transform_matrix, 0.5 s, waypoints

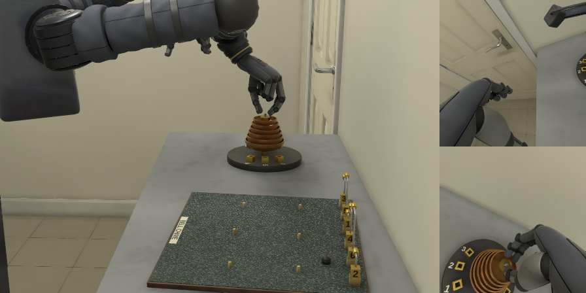R 562 -171 135, 1 0 -100, 70 -71 1, 14, tips 13 33 124, 25 61 125, 7 62 125, -10 43 56, -22 42 51. L 484 105 247, 0 0 -100, -100 0 0, 96, tips 15 12 123, 21 -106 124, 4 -106 125, -13 -107 122, -28 -104 102. Base. Camera -248 -1460 491, 45 85 -29, 88 -47 0
right matrix: 0.715 0.699 0.009 0.562 0.699 -0.715 0.002 -0.171 0.008 0.005 -1.000 0.135; gripper: 0.014; thumb: 0.013 0.033 0.124; index: 0.025 0.061 0.125; middle: 0.007 0.062 0.125; ring: -0.010 0.043 0.056; little: -0.022 0.042 0.051
left matrix: 0.001 -1.000 -0.001 0.484 -1.000 -0.001 -0.001 0.105 0.001 0.001 -1.000 0.247; gripper: 0.096; thumb: 0.015 0.012 0.123; index: 0.021 -0.106 0.124; middle: 0.004 -0.106 0.125; ring: -0.013 -0.107 0.122; little: -0.028 -0.104 0.102
base: 0.000 0.000 0.000

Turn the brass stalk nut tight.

right matrix: 0.493 0.870 0.004 0.562 0.870 -0.493 -0.004 -0.171 -0.002 0.006 -1.000 0.134; gripper: 0.025; thumb: 0.015 0.027 0.124; index: 0.024 0.066 0.125; middle: 0.007 0.067 0.125; ring: -0.010 0.041 0.061; little: -0.021 0.040 0.056
base: 0.000 0.000 -0.001
